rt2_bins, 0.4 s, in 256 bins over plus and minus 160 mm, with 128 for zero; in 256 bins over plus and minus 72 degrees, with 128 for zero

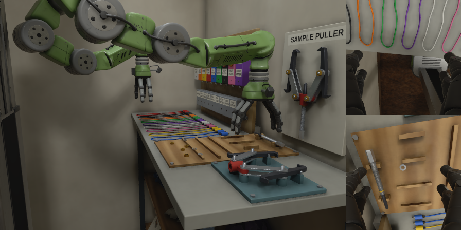R 657 -131 63, 0 0 -100, -98 19 0, 120, tips 19 -68 147, 18 68 147, -18 68 147, -18 -69 147. L 393 355 119, 0 0 -100, 0 -100 0, 126, tips 18 74 147, 18 -74 147, -18 -74 147, -18 74 147. Base. Camera 153 -828 259, 30 94 -18, 95 -31 -1

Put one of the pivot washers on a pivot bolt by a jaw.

0 129 130 123 130 128 129 72 128 133 128 128 116 128 128 116 128 128 140 128 128 128 128 128 128 128 0 128 128 128 128 128 128 128 128 128 128 128 128 128 128 128
